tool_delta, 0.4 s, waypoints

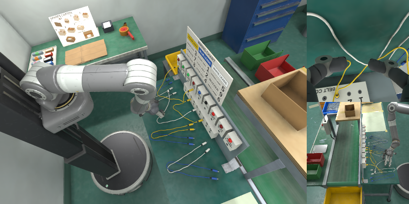R -76 975 585, 39 83 41, -46 -21 86, 35, tips 0 -30 158, 30 124 157, 0 28 160, -30 125 157. Base. Camera 1781, -11 83 54, 99 13 0

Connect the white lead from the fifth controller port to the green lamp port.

R498501516500500500499t500500500i500500500m500501500r500500500 B500500500
